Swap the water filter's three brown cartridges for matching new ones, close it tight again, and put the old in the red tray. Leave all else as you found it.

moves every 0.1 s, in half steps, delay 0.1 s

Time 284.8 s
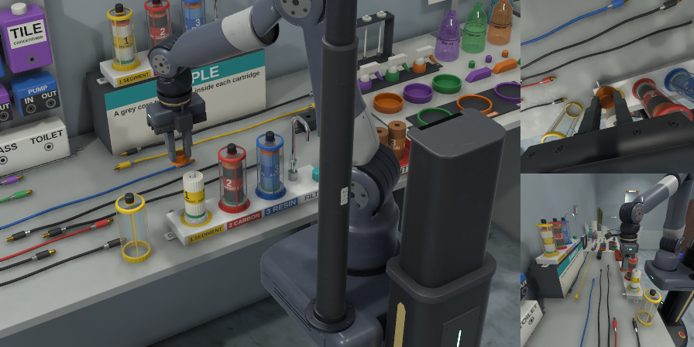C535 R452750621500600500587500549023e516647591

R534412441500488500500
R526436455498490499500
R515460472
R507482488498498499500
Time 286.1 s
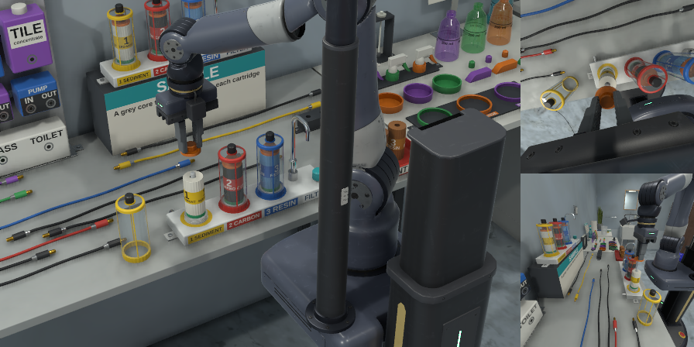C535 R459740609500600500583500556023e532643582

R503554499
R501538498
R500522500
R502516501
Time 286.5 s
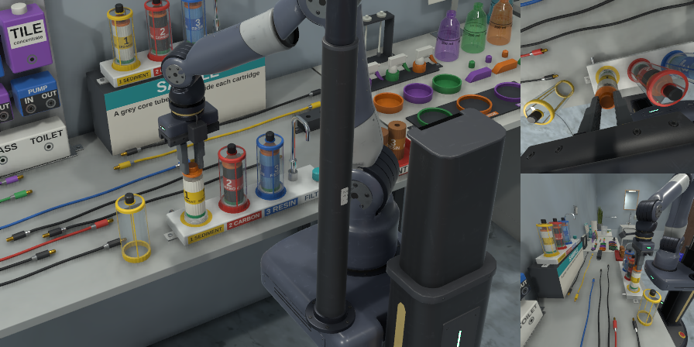C535 R459751609500600500583500556023e526644584

R502514501
R503518499501500498500
R503520499
R503516499
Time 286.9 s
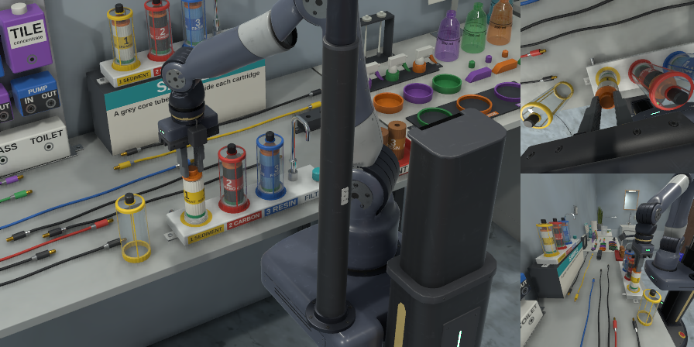C535 R459753609500600500583500556023e524645584

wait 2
R504508500
R504504500500500500517
R504502500
hold
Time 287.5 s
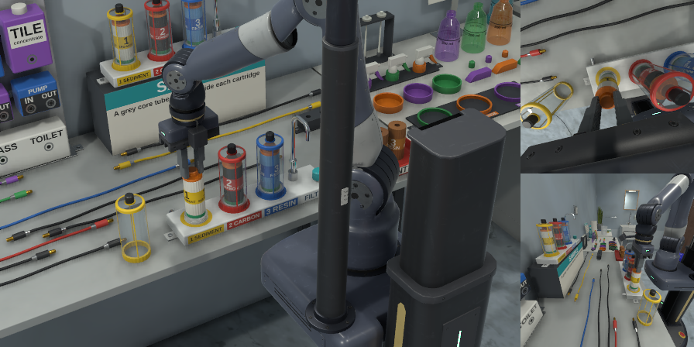C535 R459753609499600500583500556026e524645584

hold
R502500501
R502490501
R500478500
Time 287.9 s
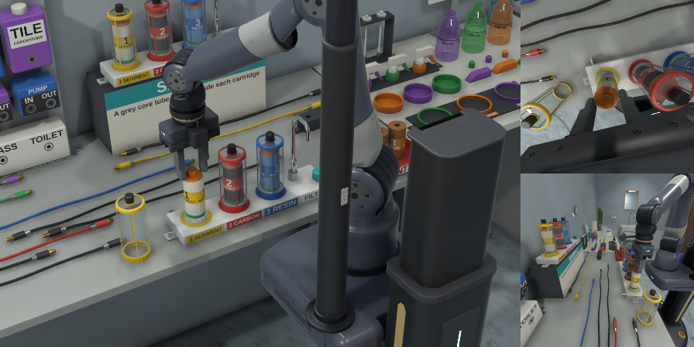C535 R459753609500600500583500556040e524645584

R497458498
R491444492500496500509
R470460477500490500500
R446486462500486500516
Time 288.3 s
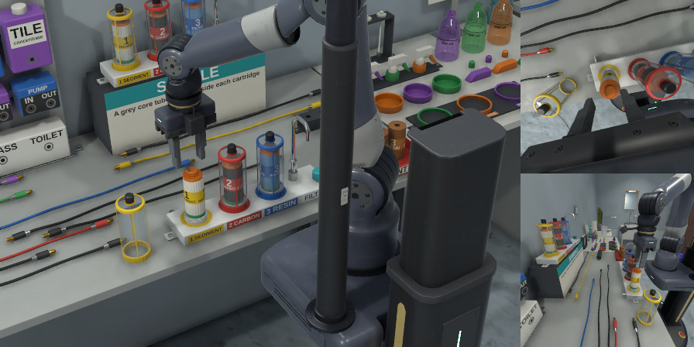C535 R457744607500600501581500558048e528644583

R427504450498482499500
R418510442498480499513
R417512441500478500500
R423510445499480502505
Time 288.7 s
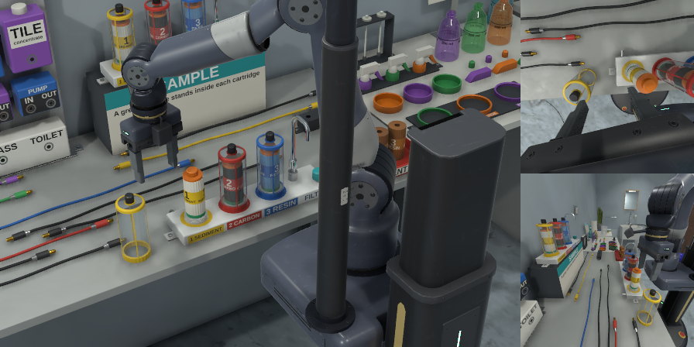C535 R440745596501600500572499569070e517646583

R444506461499486502500
R467504477499492502500
R486502489499496502500
hold
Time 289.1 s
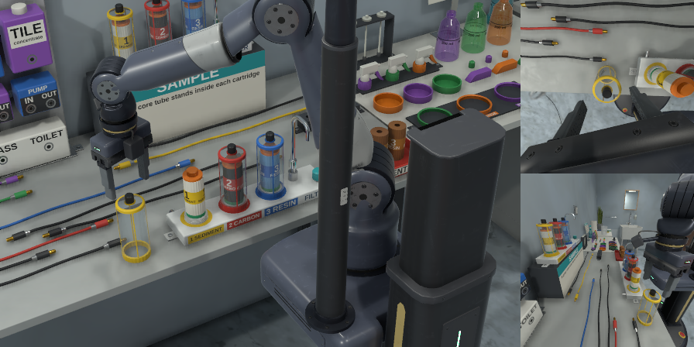C535 R429747588500600500565500576074e506650581

hold
R502498501
R502500501
R502512501
R503530502
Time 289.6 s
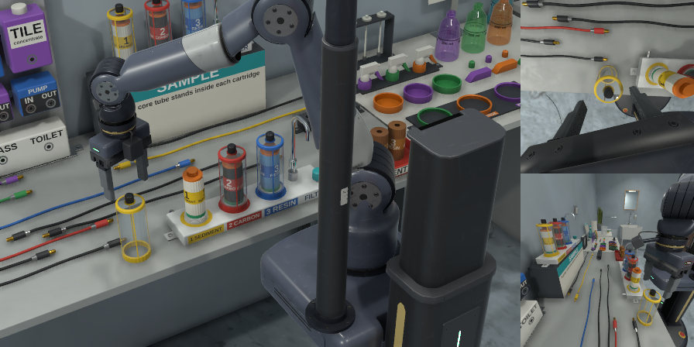C535 R429747588500600500565500576074e506650581

R503552502
R503564502
R502554501
R503536499
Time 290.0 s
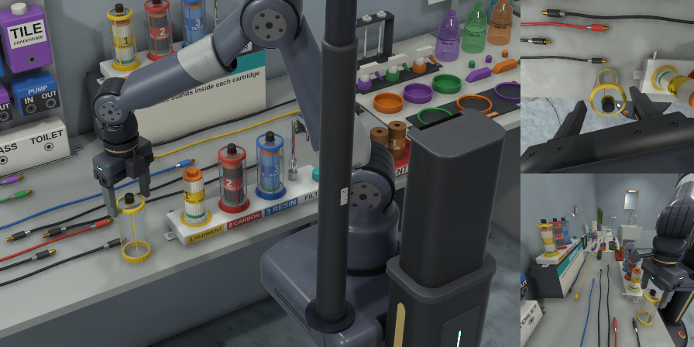C535 R430759588500600500565500576074e501652581

R503516499
hold
R502500501
R502500501500498500460
R502498501500498500460
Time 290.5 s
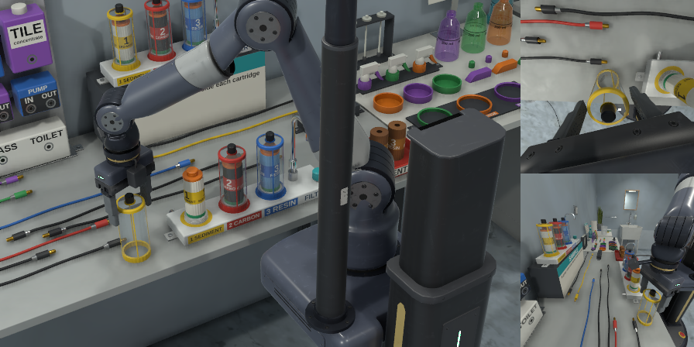C535 R430762588500600500565500576074e499654582

R502498501502500501460
R502498501502500501460
R503500499500500500460
R503500499500500500490
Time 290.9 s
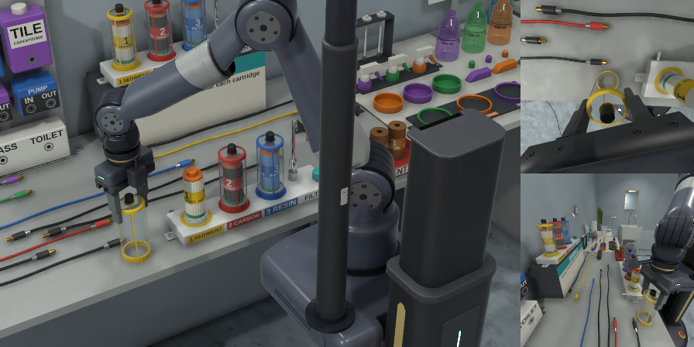C535 R430762588500600501565500576056e499654582

R503500499500500500490
R502500501500500500490
hold
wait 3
R503482499
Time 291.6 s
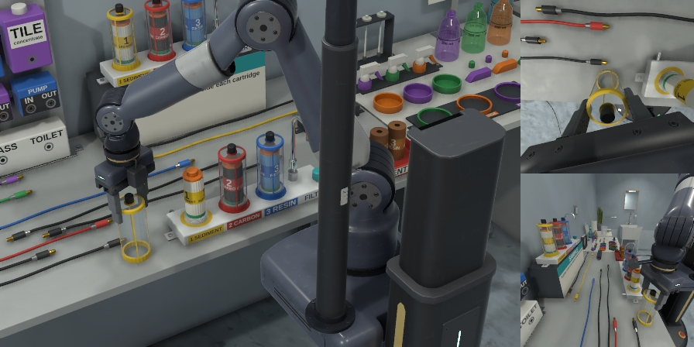C535 R430762588500600500565500576056e499654582

R503458499
R503426502
R508400505
R519388514500498500500
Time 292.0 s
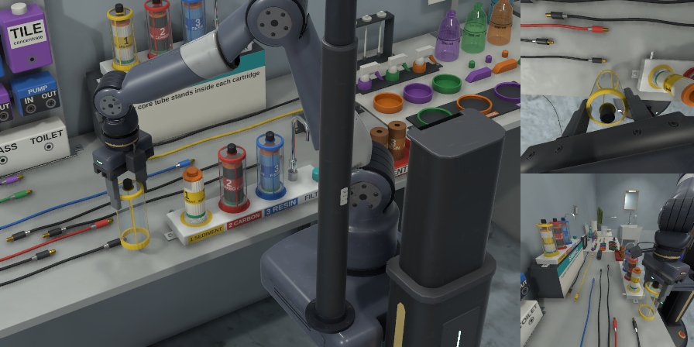C535 R430751588500600501565500576056e504651581

R535390524500496500500
R554402538498494499500
R569416548498492499500
R579430554500492500500
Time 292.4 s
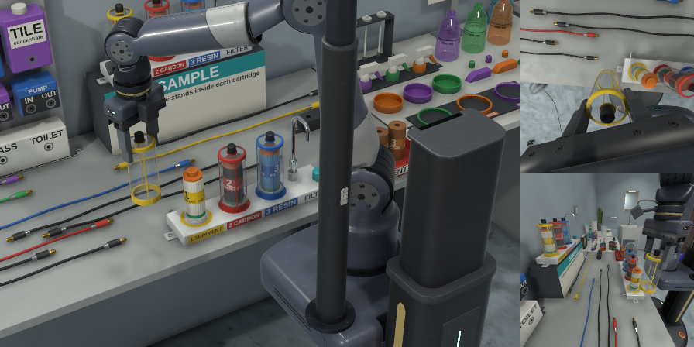C535 R439728595500600500562500578056e518646581

R584442557500490500500
R575458554501490498500
R559474541501494498500
R538498526501496498500
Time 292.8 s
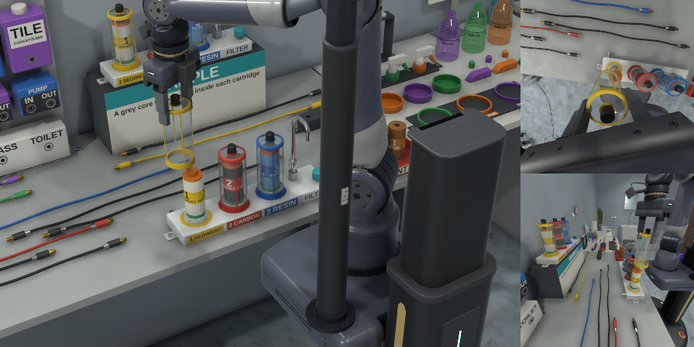C535 R455716606499600500557500582056e534643580

R518518513
R506518506
hold
hold
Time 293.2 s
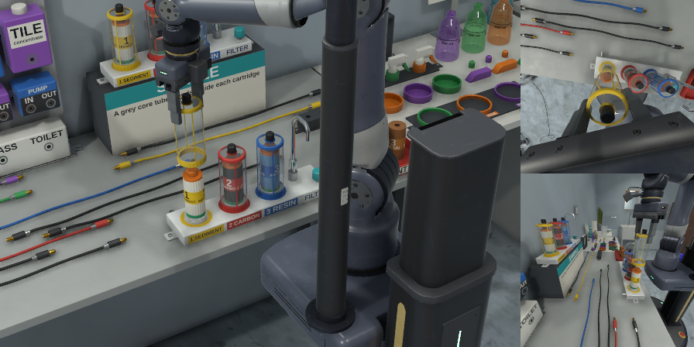C535 R459719609500600500556500583056e537643580

hold
R500510500
R501524498
R501534498
R500538500
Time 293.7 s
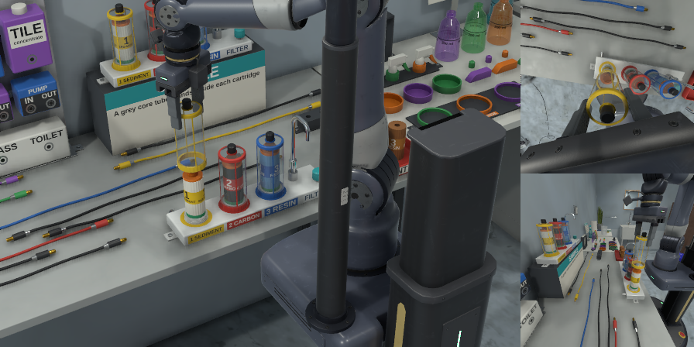C535 R459722609500600500556500583056e536643580

R502540501
R502542501
R502552501
R502564501
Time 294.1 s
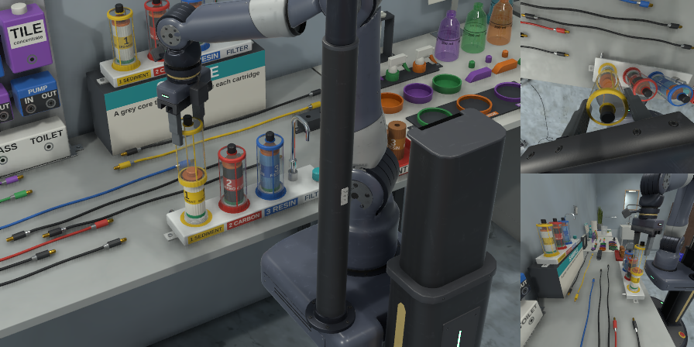C535 R458732609500600500556500583056e534643581

R502568501
R502566501
R503556499
R503544499
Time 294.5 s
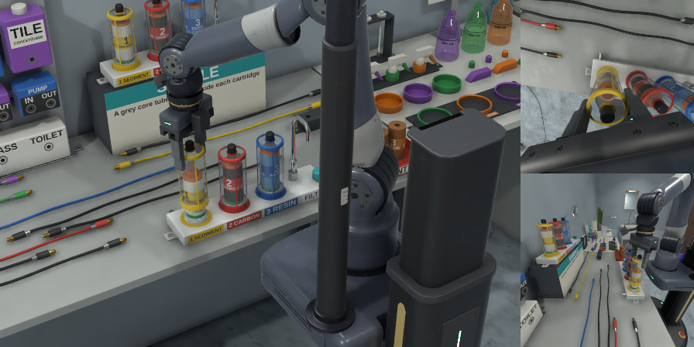C535 R458747609500600500556500583056e528644583

R502528501
R502514501
R502506501
hold
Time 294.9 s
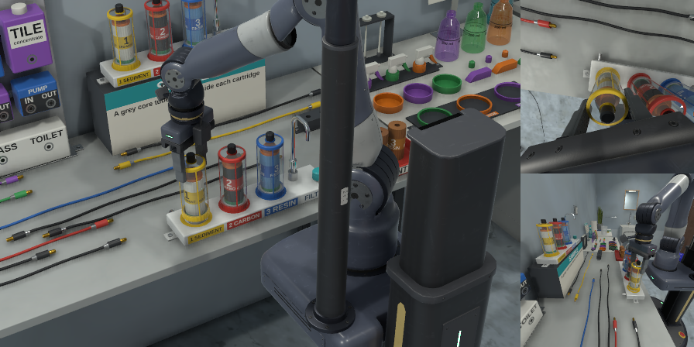C535 R459753609500600500556500583056e524645584

R500500500
hold
R500500500499504502500
R500500500499530502500
R500500500500560500500
R500500500499586502500
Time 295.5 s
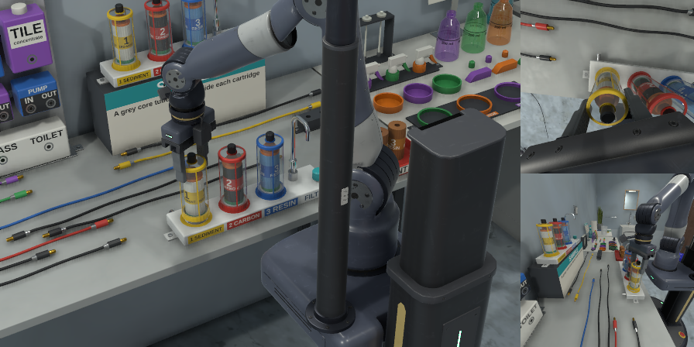C535 R459753609500600500563500578056e524645585

R500500500499606502500
R498500499500616500500
R498500499502616501500
R498500499502616501500
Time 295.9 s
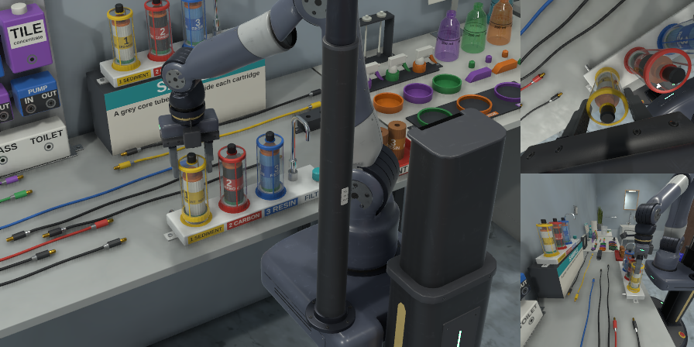C535 R459753609500600500599500514056e524645585

R498500499502618501500
R498500499502616501500
R496500500502618501500
R496500500502618501500
